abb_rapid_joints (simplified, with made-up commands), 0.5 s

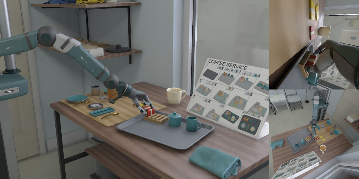R joints -62 68 68 -13 -61, 451 680 41, 71 20 -68, -28 96 0, 34, tips 16 12 124, 14 76 125, 6 45 62. Torso joints 623. Base. Camera 1595 -168 586, -80 53 -29, 56 83 -2
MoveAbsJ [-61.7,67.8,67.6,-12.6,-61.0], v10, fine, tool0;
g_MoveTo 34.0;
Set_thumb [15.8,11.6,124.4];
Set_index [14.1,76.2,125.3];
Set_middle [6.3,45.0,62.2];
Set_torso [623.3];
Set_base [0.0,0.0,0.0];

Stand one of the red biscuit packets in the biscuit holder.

g_MoveTo 46.3;
Set_thumb [15.7,5.0,124.5];
Set_index [15.0,88.8,125.3];
Set_middle [6.3,43.0,69.3];
